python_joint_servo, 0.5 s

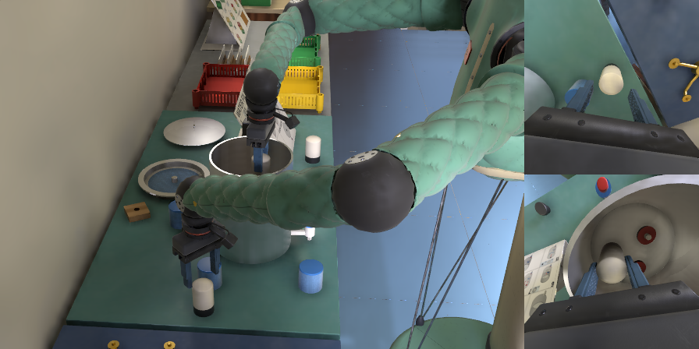R joints 76 29 -88 114 -105 90 -86, 645 17 217, 1 -1 -100, 17 98 -1, 47. L joints 90 52 -117 100 84 -63 4, 756 335 105, 0 0 -100, 71 70 0, 63. Torso joints 733. Base. Camera 550 1469 1058, 5 -85 -52, -100 -6 0
right.servo_j([1.319, 0.512, -1.544, 1.982, -1.827, 1.577, -1.500])
right.gripper.move(0.047)
left.servo_j([1.574, 0.909, -2.042, 1.753, 1.474, -1.101, 0.074])
left.gripper.move(0.063)
torso.move(0.733)
base.move(0.000, 0.000, 0.000)

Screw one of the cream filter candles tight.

right.servo_j([1.263, 0.512, -1.484, 1.980, -1.852, 1.618, -0.805])
right.gripper.move(0.036)
